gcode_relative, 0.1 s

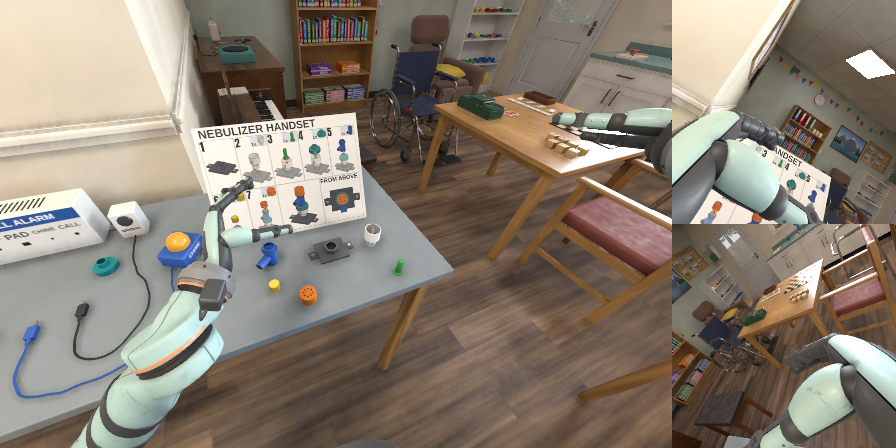R 386 -387 410, 93 27 -23, 21 -94 -28, 81, tips 13 -10 103, 18 89 104, 3 90 105. L 451 11 286, 53 -85 0, -81 -50 -32, 81, tips 13 10 103, 18 -89 104, 3 -89 105. Base. Head -13 37. Camera 145 -20 532, 70 -17 -69, -22 -98 3

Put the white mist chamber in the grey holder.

T1 G91 G1 X0.5 Y-0.8 Z-0.4
T2 G91 G1 X-0.1 Y-0.7 Z0.0
M100 (base) -2.2 -14.4 -3.0
